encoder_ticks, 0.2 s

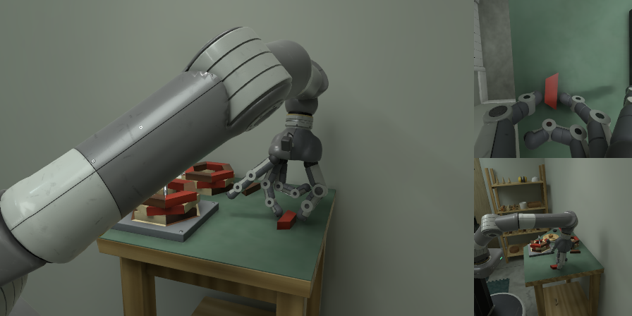R joints 39 53 66 71 -88 122 -124, 637 -77 31, -25 -6 -97, -23 97 0, 32, tips 0 -33 176, 30 126 155, 0 23 178, -30 -25 119. Torso joints 588. Camera -18 -446 336, 76 60 -25, 62 -78 1
2497,2650,2802,2857,1051,3439,635,32,0,-33,176,30,126,155,0,23,178,-30,-25,119,588

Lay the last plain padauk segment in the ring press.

2499,2652,2803,2861,1052,3432,640,32,0,-33,176,30,127,156,0,23,177,-30,-25,119,588
